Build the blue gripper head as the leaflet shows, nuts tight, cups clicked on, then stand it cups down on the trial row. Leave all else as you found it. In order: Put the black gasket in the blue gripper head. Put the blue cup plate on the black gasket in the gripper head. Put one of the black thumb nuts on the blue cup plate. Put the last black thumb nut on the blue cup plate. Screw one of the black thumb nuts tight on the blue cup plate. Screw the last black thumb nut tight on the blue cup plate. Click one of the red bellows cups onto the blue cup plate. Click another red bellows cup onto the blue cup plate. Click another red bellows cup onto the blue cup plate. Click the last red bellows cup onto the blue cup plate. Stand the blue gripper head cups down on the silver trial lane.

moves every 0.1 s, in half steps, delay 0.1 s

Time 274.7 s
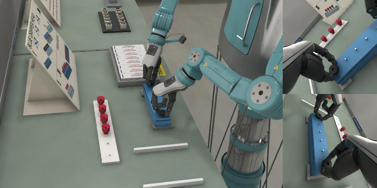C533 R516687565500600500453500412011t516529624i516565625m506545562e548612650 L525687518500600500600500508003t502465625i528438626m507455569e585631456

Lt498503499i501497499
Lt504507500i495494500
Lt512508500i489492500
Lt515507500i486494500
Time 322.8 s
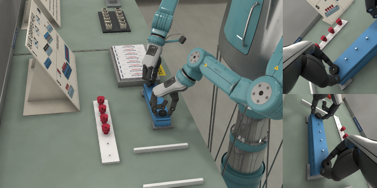C533 R516687565500600500454500411014t516526624i515566625m506544569e548612650 L525687518500600500600500508017t515475624i515431625m507457575e585631455

R500502500t493499500i507502500
Rt486503500i513497500
Rt483507500i515493500
Rt489509500i510492500
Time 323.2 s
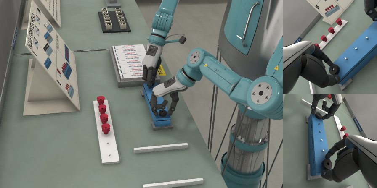C533 R516687565500600500454500411015t507526624i525568625m506544569e548612650 L525687518500600500600500508017t515475624i515431625m507457575e585631455

Rt497510500i502491499
Rt506511499i496489498
Rt509511499i494489497
Rt510507500i495493498
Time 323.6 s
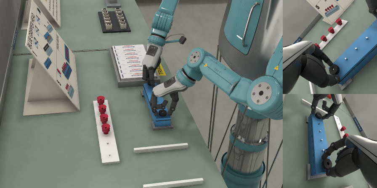C533 R516687565500600500453500411002t501534624i530558625m506544569e548612650 L525687518500600500600500508017t515475624i515431625m507457575e585631455

Ri495494498
Rt510506499i494494498
Rt511507498i494494497
Rt512507497i493494497
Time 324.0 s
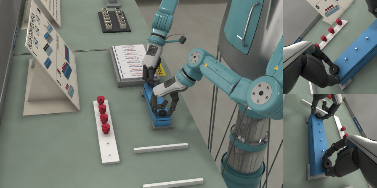C533 R516687565500600500454500411005t503532625i526560625m506544569e548612650 L525687518500600500600500508017t515475624i515431625m507457575e585631455

Rt512509497i493493497
Rt512510497i494492497
Rt510511497i495491497
Rt509512497
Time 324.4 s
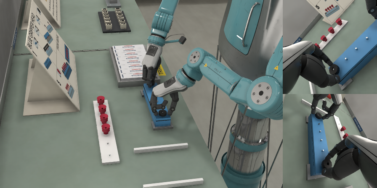C533 R516687565500600500454500411010t512528625i518564625m506544569e548612650 L525687518500600500600500508017t515475624i515431625m507457575e585631455

Rt504500499i498502499
Rt502497499i499505500
Rt501496499
Rt495498500i504503500
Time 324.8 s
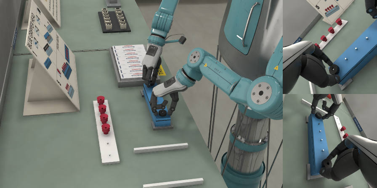C533 R516687565500600500454500411014t516526624i515567625m506544569e548612650 L525687518500600500600500508017t515475624i515431625m507457575e585631455

Rt488501500i511499500
Rt483506500i515495500
Rt486508500i513493500
Rt495509500i506492499
